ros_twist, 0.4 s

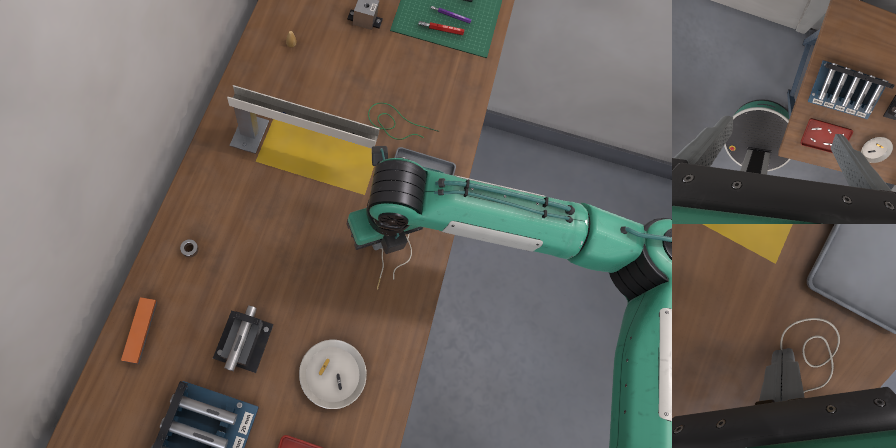R 390 -657 12, 1 -1 -100, -86 -50 0, 0. L 586 -81 303, 0 0 -100, 0 -100 0, 110. Camera 435 -337 890, 3 -36 -93, -98 -20 4

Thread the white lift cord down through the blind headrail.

right_twist: {linear: {x: 0.009, y: -0.006, z: 0.052}, angular: {x: 0.00, y: 0.00, z: -0.28}}
right_gripper: {position: 0.000}
left_twist: {linear: {x: 0.001, y: 0.000, z: -0.001}, angular: {x: 0.00, y: 0.00, z: 0.00}}
left_gripper: {position: 0.110}
